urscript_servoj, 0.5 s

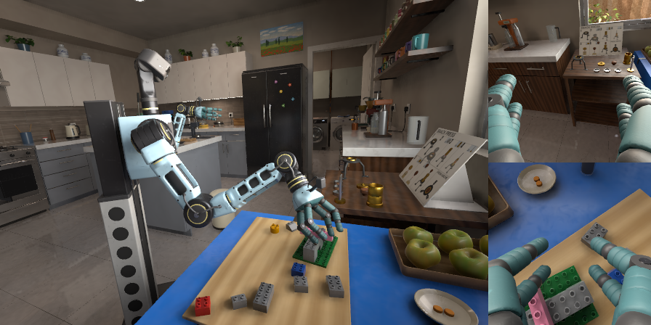R joints 23 15 14 96 -27 -94 138, 508 -525 108, 20 -65 -73, -96 -29 0, 45, tips 19 -30 131, 19 30 131, -19 31 132, -19 -31 132. L joints -7 44 71 128 100 -83 68, 377 422 423, 91 -38 -19, -40 -90 -14, 112, tips 19 66 131, 19 -66 131, -19 -66 131, -19 66 131. Torso joints 634. Base. Camera 180 -997 439, 23 95 -23, 97 -25 -6
servoj([0.3932, 0.2540, 0.2397, 1.6724, -0.4729, -1.6468, 2.4097]) # right
rq_move(153) # right
set_thumb([0.019, -0.030, 0.131]) # right
set_index([0.019, 0.030, 0.131]) # right
set_middle([-0.019, 0.031, 0.132]) # right
set_ring([-0.019, -0.031, 0.132]) # right
servoj([-0.1299, 0.7647, 1.2435, 2.2412, 1.7417, -1.4432, 1.1863]) # left
rq_move(0) # left
set_thumb([0.019, 0.066, 0.131]) # left
set_index([0.019, -0.066, 0.131]) # left
set_middle([-0.019, -0.066, 0.131]) # left
set_ring([-0.019, 0.066, 0.131]) # left
set_torso([0.634])
set_base([0.000, 0.000, 0.0000])

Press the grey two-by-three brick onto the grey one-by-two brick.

servoj([0.5858, 0.2889, 0.3100, 1.3256, -0.6403, -1.7078, 2.6919]) # right
rq_move(157) # right
set_thumb([0.019, -0.030, 0.132]) # right
set_index([0.019, 0.030, 0.132]) # right
set_middle([-0.019, 0.030, 0.131]) # right
set_ring([-0.019, -0.030, 0.131]) # right
